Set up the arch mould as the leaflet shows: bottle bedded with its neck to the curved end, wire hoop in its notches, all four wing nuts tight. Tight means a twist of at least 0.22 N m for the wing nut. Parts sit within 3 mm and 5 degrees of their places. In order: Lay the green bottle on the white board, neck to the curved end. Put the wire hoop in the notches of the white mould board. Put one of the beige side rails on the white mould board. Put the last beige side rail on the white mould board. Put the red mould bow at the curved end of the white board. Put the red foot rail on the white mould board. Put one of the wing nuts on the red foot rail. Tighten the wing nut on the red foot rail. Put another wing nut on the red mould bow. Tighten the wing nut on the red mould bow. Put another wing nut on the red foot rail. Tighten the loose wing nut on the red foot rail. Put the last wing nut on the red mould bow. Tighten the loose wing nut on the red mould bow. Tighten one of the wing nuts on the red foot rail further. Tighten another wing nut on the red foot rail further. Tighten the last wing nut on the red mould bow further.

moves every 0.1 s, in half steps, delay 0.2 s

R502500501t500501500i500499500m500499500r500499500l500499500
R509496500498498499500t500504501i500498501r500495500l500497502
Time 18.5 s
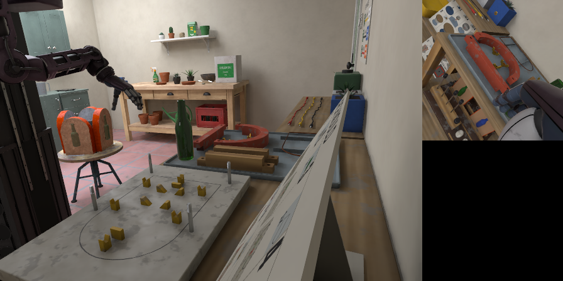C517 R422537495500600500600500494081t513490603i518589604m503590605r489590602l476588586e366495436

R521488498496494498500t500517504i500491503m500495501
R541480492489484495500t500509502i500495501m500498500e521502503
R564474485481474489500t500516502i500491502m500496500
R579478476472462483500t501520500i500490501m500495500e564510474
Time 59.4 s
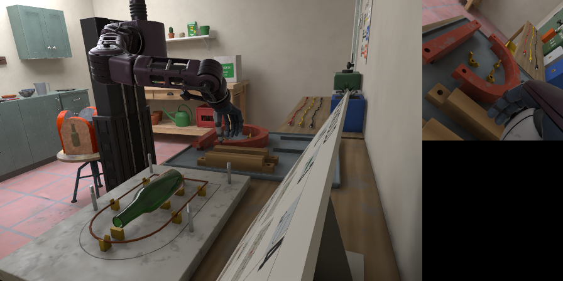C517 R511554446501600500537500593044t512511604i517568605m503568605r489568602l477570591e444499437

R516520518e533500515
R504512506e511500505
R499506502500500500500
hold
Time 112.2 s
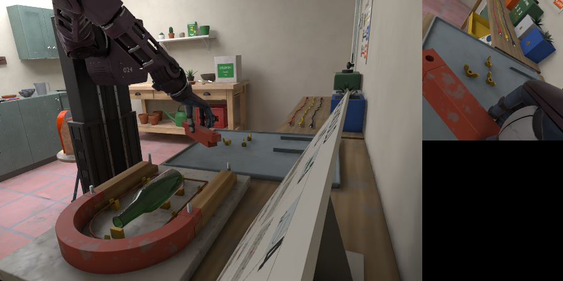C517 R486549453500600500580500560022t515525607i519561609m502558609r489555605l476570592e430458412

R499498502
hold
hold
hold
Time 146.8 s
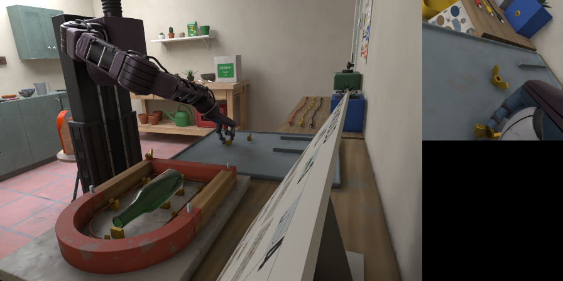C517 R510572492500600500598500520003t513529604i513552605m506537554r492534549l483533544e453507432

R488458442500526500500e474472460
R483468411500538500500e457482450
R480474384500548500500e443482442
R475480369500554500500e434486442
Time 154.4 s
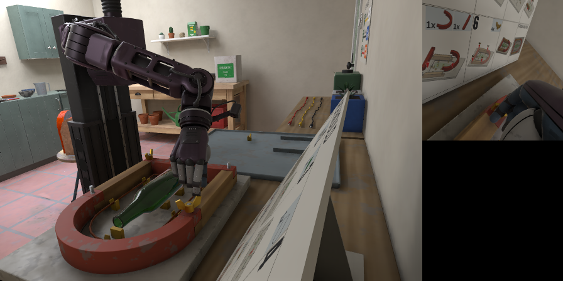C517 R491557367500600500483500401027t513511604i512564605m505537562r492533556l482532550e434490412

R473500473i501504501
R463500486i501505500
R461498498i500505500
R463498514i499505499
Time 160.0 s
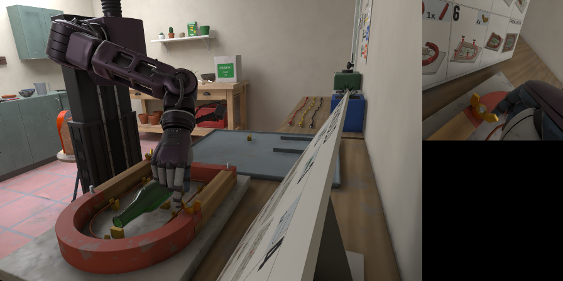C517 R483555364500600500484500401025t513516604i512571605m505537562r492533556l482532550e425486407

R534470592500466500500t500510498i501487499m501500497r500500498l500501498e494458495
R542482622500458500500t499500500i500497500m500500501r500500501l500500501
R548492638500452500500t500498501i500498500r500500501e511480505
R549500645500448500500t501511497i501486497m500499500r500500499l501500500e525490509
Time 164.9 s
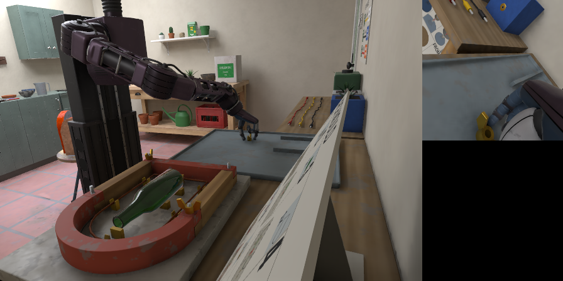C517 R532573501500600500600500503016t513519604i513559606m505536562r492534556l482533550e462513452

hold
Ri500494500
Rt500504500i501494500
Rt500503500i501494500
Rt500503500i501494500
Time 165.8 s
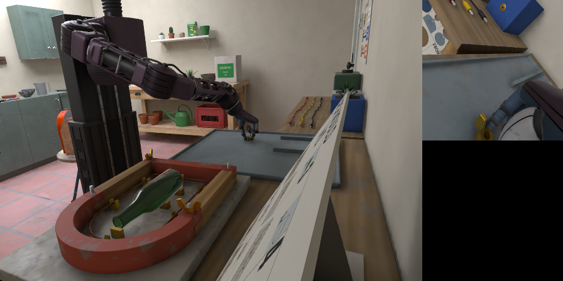C517 R532573501500600500600500503006t513524605i513550606m505536562r492534556l482533550e462513452

Rt502516495i503485494m500500497l501500498
Ri503485494m500500497r500500498l501500498
Rt502516495r500500498
Rm500500497r500500498l500500498
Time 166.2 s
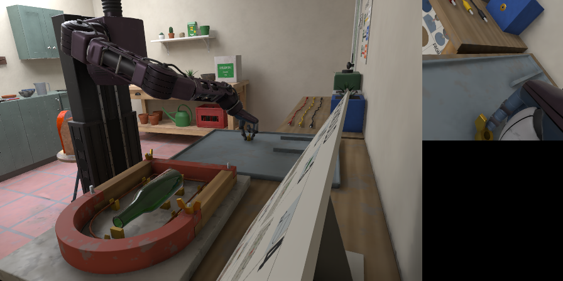C517 R532573501500600500600500503004t513526604i515548605m505536559r492534553l483533548e462513452

hold
Rt503516495m500500497r500500498l500500498
R499496502
R499488502
R497476497500502500500m500501499r500501498l500501499e497502492
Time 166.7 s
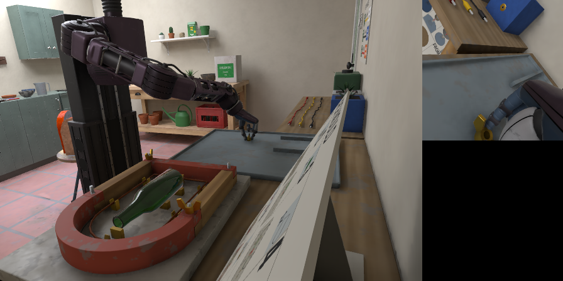C517 R532573501500600500600500503004t512526604i515549605m505536555r492534550l482533546e462513452

R495462487500504500500e493502482
R489454466500510500500
R483454435498518499500
R474460405498524499500t504516495m500501499r499501499l500501499e472472426
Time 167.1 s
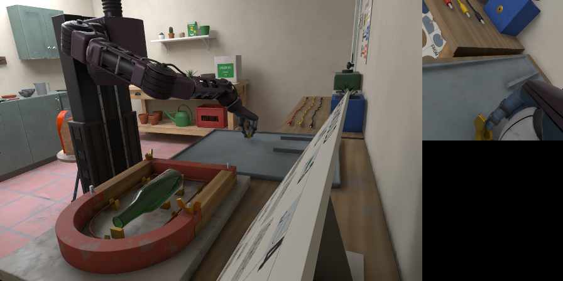C517 R531569500500600500600500502004t512526604i515549605m505537553r492534548l482534544e461513451

R467466378499528497500e456472412
R462472365501530498500e444474409
R461474358501532498500e434478412
R460474359500530500500
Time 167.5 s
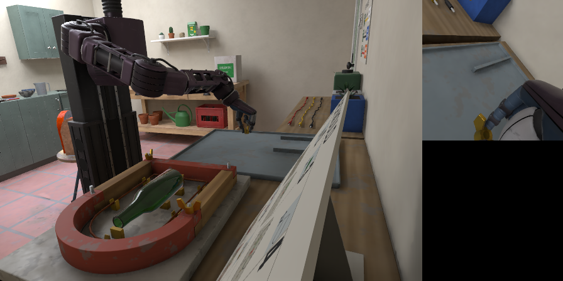C517 R527561484501600500599499488005t514526604i515549605m505538553r491535547l482535543e456509438

R461474358498526499500
R461474358498524499500
R460474359498522499500e426472441
R462474360500518500500e428464446
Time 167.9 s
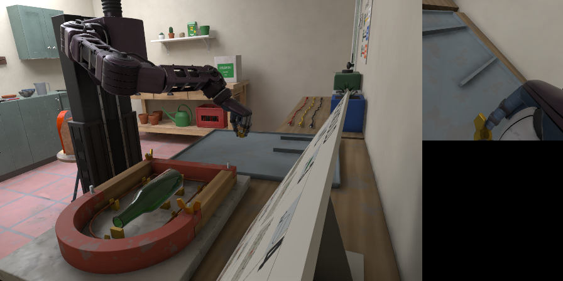C517 R520557456502600500595498469005t514526604i515549605m505538552r491535547l482535543e443505421

R462474360500516500500e428472455
R463476363497514501500e430482465
R464480370497512501500e440486473
R468490389498510499500e450488480
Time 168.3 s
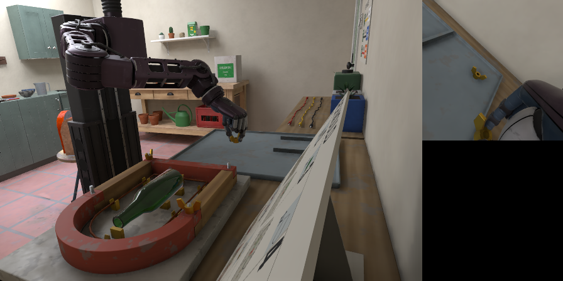C517 R513552428503600499590497457005t514526604i515549605m505538552r491535547l482535543e428500411

R477502420e466492487
R485510450
R495514478
R498512495
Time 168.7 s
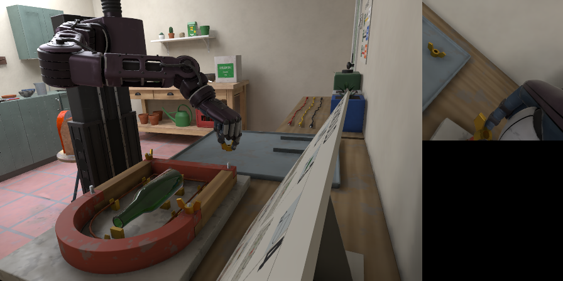C517 R507550406503600498587497451005t514526604i515549605m505538552r491535547l482535543e419497406

Rt503516495i500486495r500501500
R499502502500502500500
hold
hold
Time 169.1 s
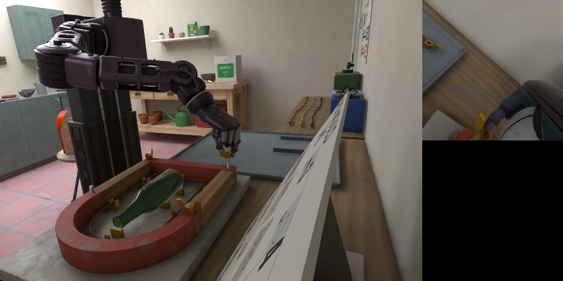C517 R506552402503600498587496451005t514526604i514549606m505538552r491535547l482535543e418498406

hold
hold
R500498504
R500496504t500514495i503484494
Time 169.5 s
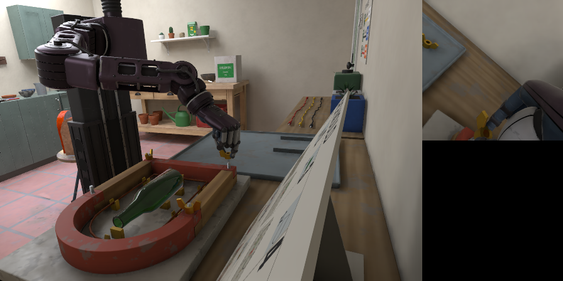C517 R506552402503600498587497450004t516527604i513550606m505538552r491536547l482535543e418498406

hold
hold
Rt499514495
hold
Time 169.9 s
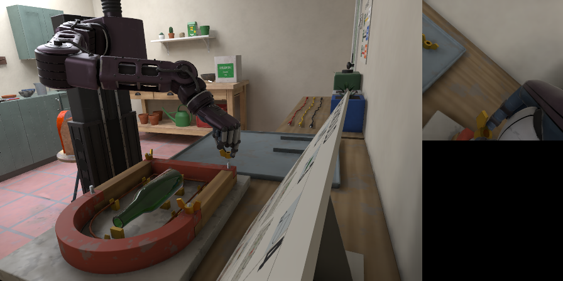C517 R506552403503600498587496450004t516527604i513550606m505538552r491536547l482535543e418498406

hold
R500500500497500501500
R501502498497500503500
R500504500497500503500
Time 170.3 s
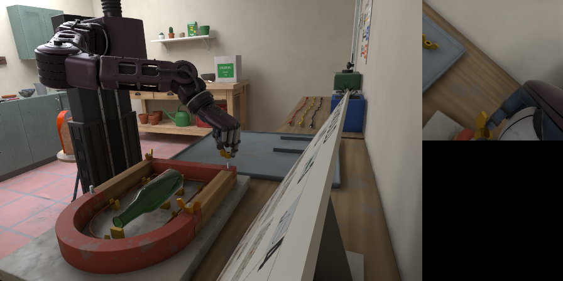C517 R506552403503600498587496450004t515527604i514550606m505538552r491536547l482535543e418498406

R499506502
R498510504
R498510504
R499510502t499514495
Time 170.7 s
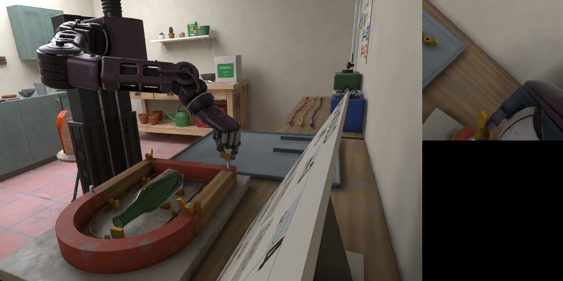C517 R506553402502600497587497450004t515527604i514550606m505538552r491536547l482535543e418498407

R501510503
R501510503
R498510504
R497510501
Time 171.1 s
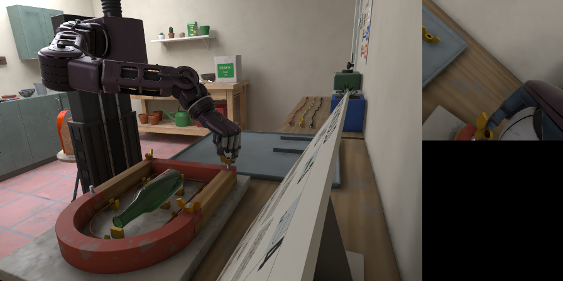C517 R506556402502600497587497450004t513527604i514550606m505538552r491536547l482535543e419500407

R499510502
hold
R499502502
hold
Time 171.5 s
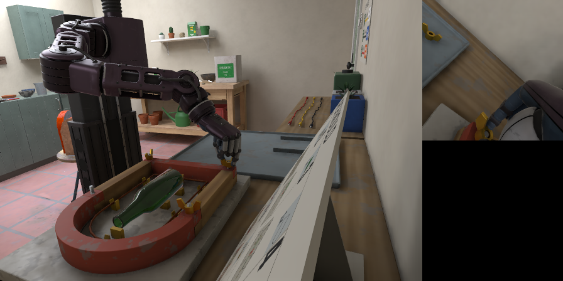C517 R506558402502600497587497450004t513527604i514550606m505538552r491536547l482535543e419501407

hold
R496500505t501508498i501491497
R493498506t500501500i500499500
R490498507502500501500t500498500i500502500
R490498507t500495500i500503499
R490498507504500502500t500490500i500509499m500500502r500500501l500500501
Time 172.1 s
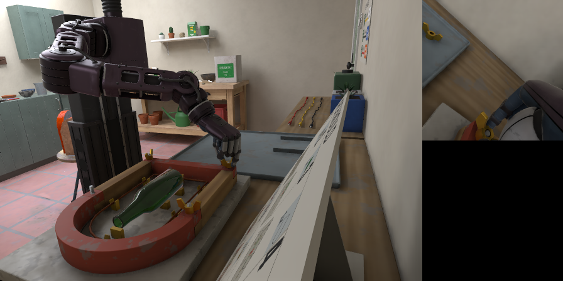C517 R506558402502600497587497450005t513527604i513552607m505538552r491536547l482535543e419501407

R492496508t500485501i500516498m500499504
R492496508i500515498m500500505r500498505l501498504
R495496506502500501500t500493500i500508499m500500505r500499503l500499503
R495496506i499500500m500500505r500498504l501498503
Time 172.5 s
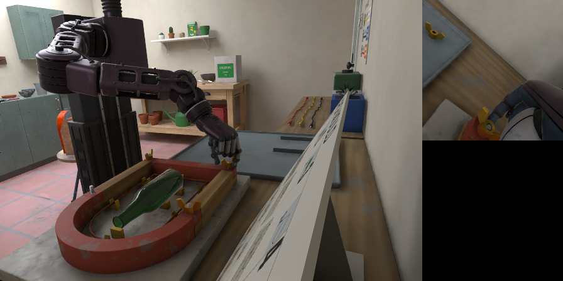C517 R504558403501600499587498450023t513516605i513566605m505538555r491536548l481535544e417501407

R496496505502500501500i499497501m500499504r500499503l501499502
R494496499m500499503l501499502
R492498494i500498500m500499502r500500502
R481498489l500500501
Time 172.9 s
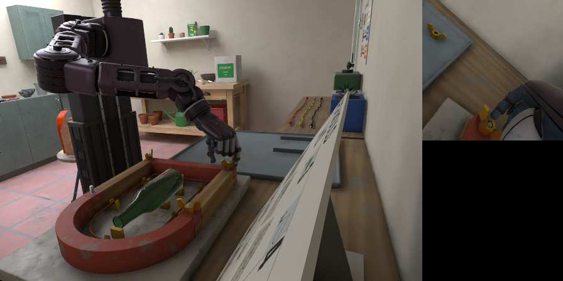C517 R503557404501600500587499450029t513512604i512569605m505537561r491533553l482533548e416500407

R469500491r500500501l500500501
R462500501r500500501
R463500514
R473498527
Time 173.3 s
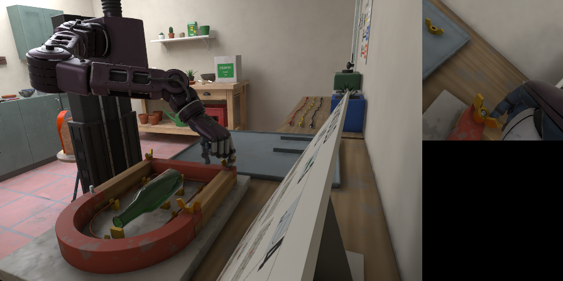C517 R499557401501600500587499450028t513512604i512567605m505536562r492533555l482532549e413500406

R483500538
R499500541i501496500
R513500541
R527498532i501496500e531500505
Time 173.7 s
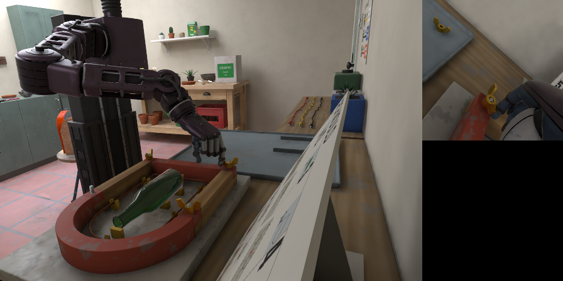C517 R494557406501600500587499450029t513511604i512570605m505536562r492533555l482532550e408500405

R537498521
R540498505
R538500488i501501501
R527500475i501503501
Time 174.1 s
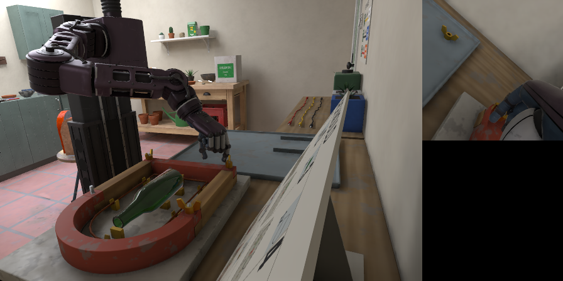C517 R499557411501600500587499450026t513511604i512564605m505536562r492533555l482532550e413501406

R517500466i501504501
R501498463i500505500
R488498464i499505500
R473498473i499505499
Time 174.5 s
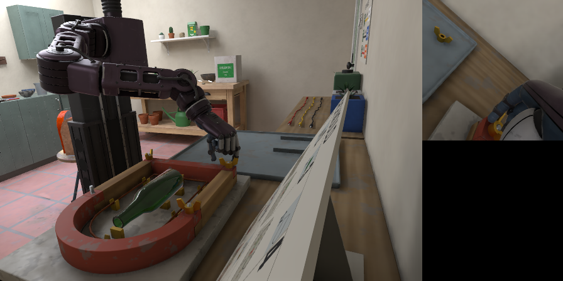C517 R504557405500600500587500451026t513511604i514565606m505536562r492533555l482532550e417501407

R462500483
R458500501i498501499
R460500515i498498500
R470500528i498496500
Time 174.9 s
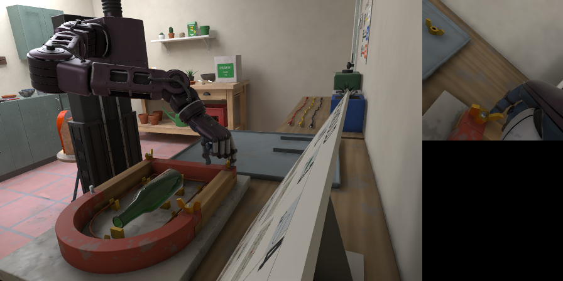C517 R499557401501600500587499451030t513511604i514572605m505536562r492533555l482532550e413500406

R483500538i499494500
R499498541i500493500
R513498541i501493500
R527500532i502494501e531498505
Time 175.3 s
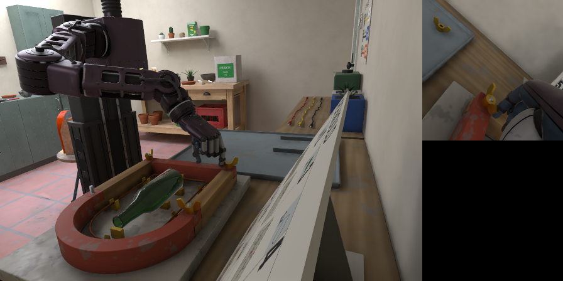C517 R494558406501600500587499450030t513511604i511572605m505536562r492533555l482532550e408501405

R536500523i502495501e536500507
R541498505i502498501e538498508
R537498490
R527498473i501503500
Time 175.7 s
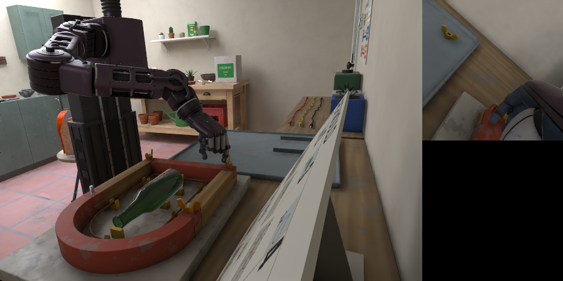C517 R499557411501600500587499450026t513511604i512563605m505536562r492533555l482532550e413501406

R515500465i501505500
R501500463i500506500
R487498466i499507500
R471498472i499506499
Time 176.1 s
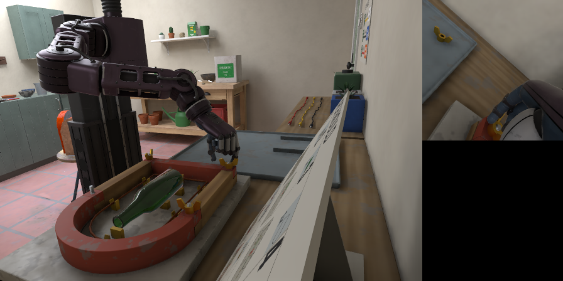C517 R504558406500600500587500451026t513511604i514563606m505536562r492533555l482532550e417501407

R462498481i498505499
R459500499
R460500515i498498500
R471500531i498496500
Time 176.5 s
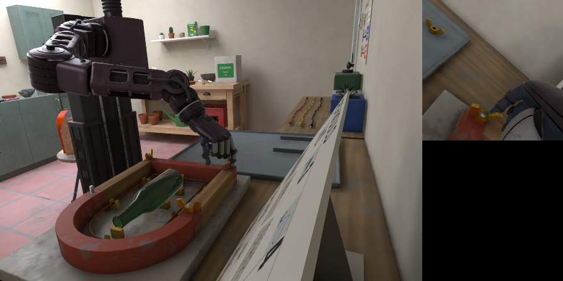C517 R499558401501600500587499451030t513511604i514573605m505536562r492533555l482532550e413500406

R483500538i499494500
R499500541i500492500
R513498539i501492501
R527498532i502493501
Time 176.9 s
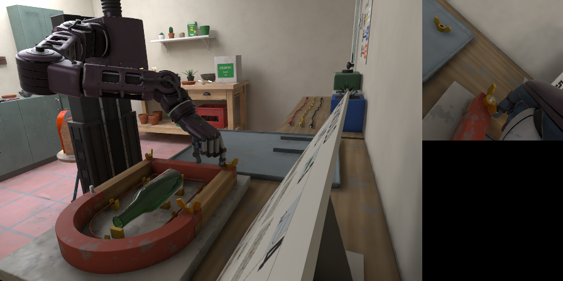C517 R494558406501600500587499450030t513511604i511572605m505536562r492533555l482532550e408500405

R537500521i502495501
R541500505
R537500490i501501500e532494506
R528498475i501503500
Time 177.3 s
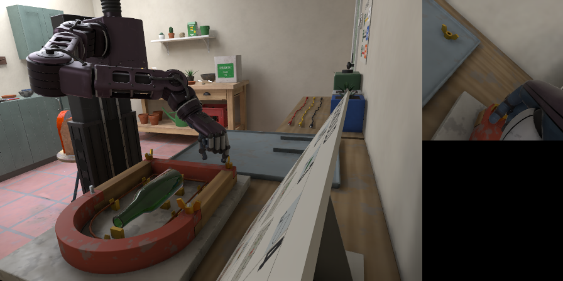C517 R499558411500600500587500450026t513511604i512563605m505536562r492533555l482532550e413502406

R515498465i501505500
R501498463i500507500
R487498466i499508500
R471500472
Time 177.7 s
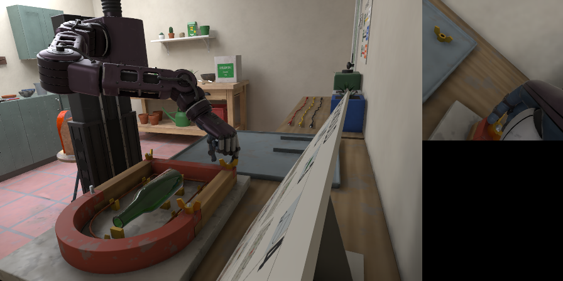C517 R504558406500600500587500451025t513511604i514563605m505536562r492533555l482532550e418501407

R462500481i498505500
R458500501
R461498518i498498500
R474500524i499495500
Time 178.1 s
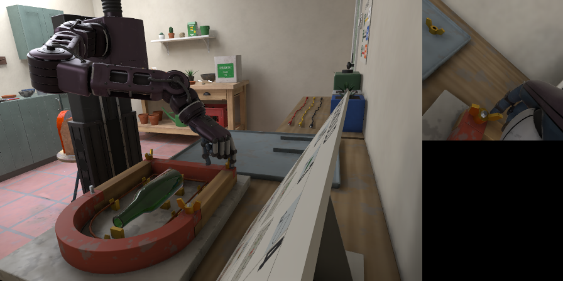C517 R499558401501600500587499451030t513511604i513573605m505536562r492533555l482532550e413500406

R488500521i500493500
R496500514i500492500
R498498510i501491500
Ri502490500
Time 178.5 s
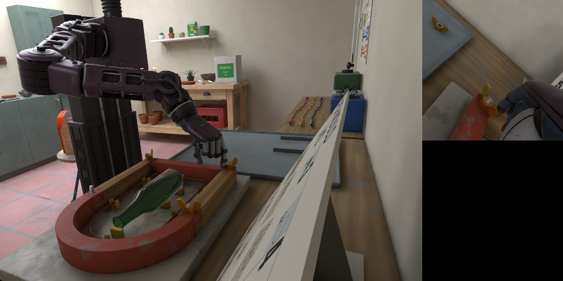C517 R495558404501600500587499450031t513511604i511574605m505536562r492533555l482532550e409500405

Ri502489499
Ri502488499
Ri502488499
Ri503489500
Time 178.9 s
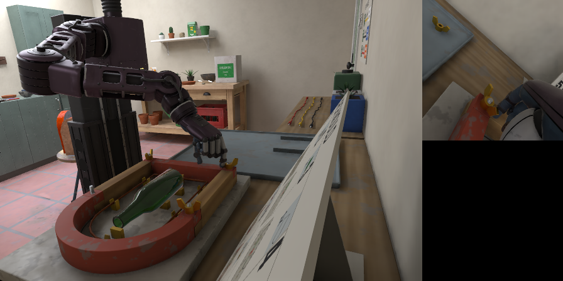C517 R495558405501600500587499450030t513511604i511571605m505536562r492533555l482532550e409500405

Ri503489500
Ri503489500
Ri502489500
hold
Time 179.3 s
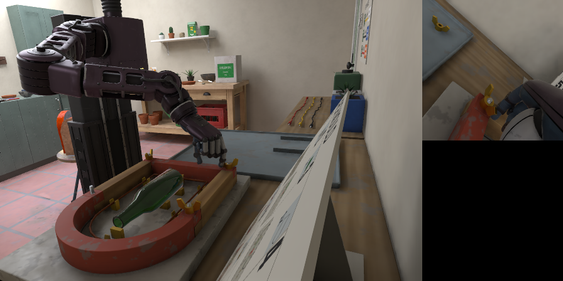C517 R495558404500600500586499450029t513511604i512569605m505536562r492533555l482532550e409500405

hold
R499494506
R499488506i502490499
R501478503i502490499
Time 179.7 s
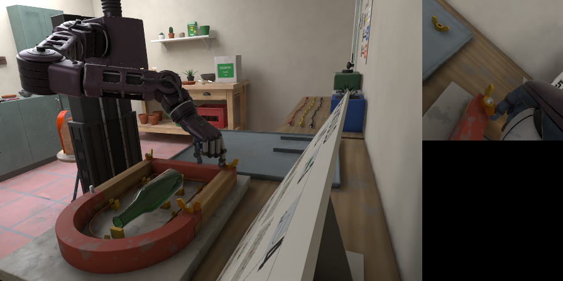C517 R495558404501600500586499450028t513511604i512568605m505536562r492533555l482532550e409500405

R504468502500498500500
R505462502
R504466500i501500500
R503474497i499507501
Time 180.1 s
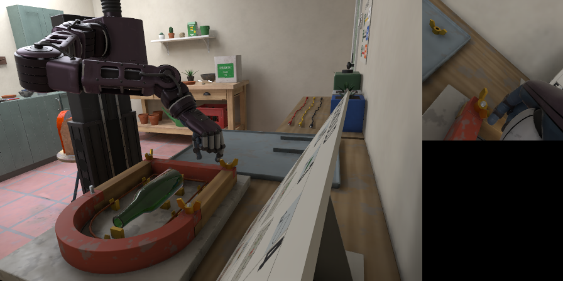C517 R495554404500600500587500450024t513511604i514559605m505536562r492533555l482532550e409499405

R502484496i498509501
R500492500
hold
hold
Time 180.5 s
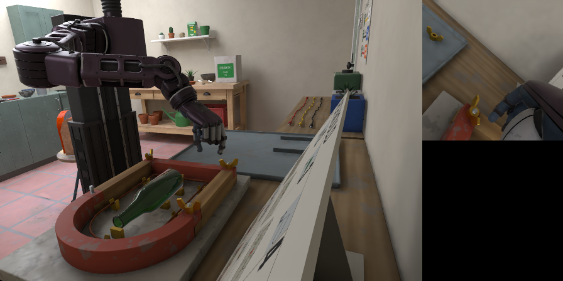C517 R496550403500600500587500451027t513511604i513565606m505536562r492533555l482532550e409497404

hold
B500500507
B500500519
B500500534
B500500548
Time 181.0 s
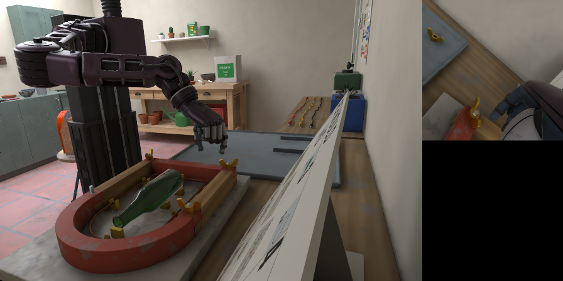C517 R497549404500600500587500452028t513511604i512567606m505536562r492533555l482532550e409497404

B500500560
B500500568
B500500574
B500500576
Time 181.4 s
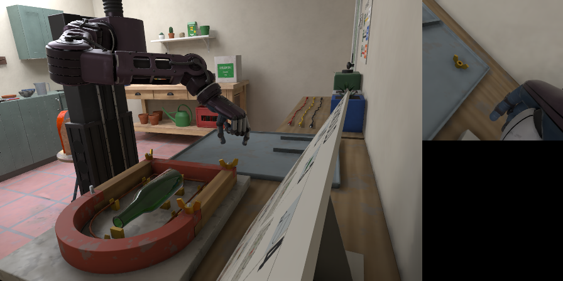C517 R513549419500600500594500465028t513511604i512567606m505536562r492533555l482532550e424497405

B500499575
B500499570
B500500563
B500500552
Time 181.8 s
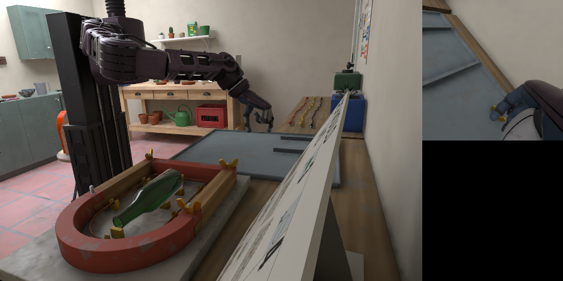C517 R533549445500600500599500486028t513511604i512567606m505536562r492533555l482532550e449497412

B500500540
B500500525
hold
hold
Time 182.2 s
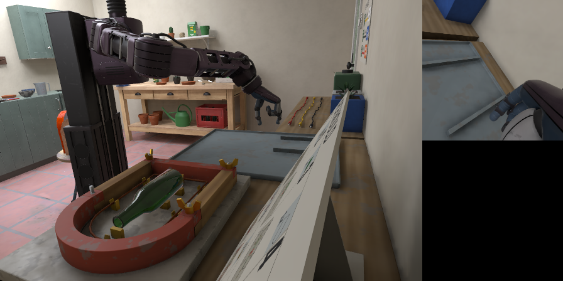C517 R543549463500600500600500500028t513511604i512567606m505536562r492533555l482532550e466497420

R498500499t500502500i500498500 B500500500
R503502488500504500500t500506500i500495500
R511508470500508500500i500495500
R521518437500516500500t500505500i500494500
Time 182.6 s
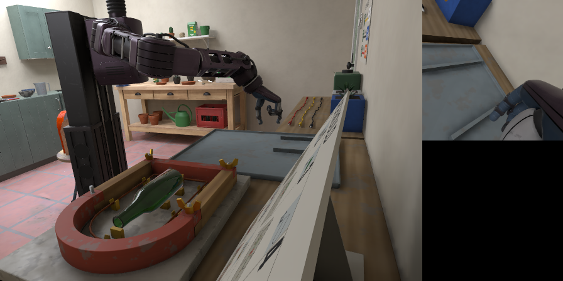C517 R543550464500600500600500501026t513512604i512566606m505536562r492533555l482532550e467497421

R532528409500522500500i500496499
R539534388500528500500t501513498i502486497m500500498r500501499l500501499
R542536381500530500500t500504499i501494499m500501500r500501500l500501500
R540538386498530499500t501511497i502488497m500500498r500500498l500501499
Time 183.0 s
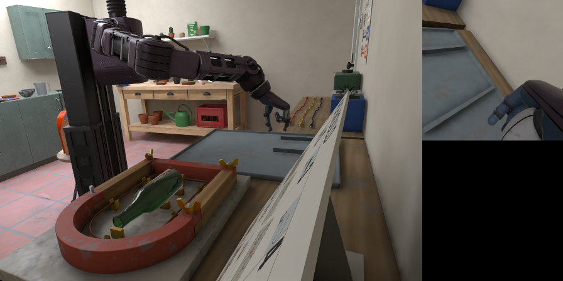C517 R548554451500600500599500489017t513518604i513560605m505536562r492533555l482532550e466498421

R535540397498526499500t499495501i499507501m500500501r500500501l500500501
R526538422499520497500e521510521
R518534445499514497500i498509502e520510520
R511524470
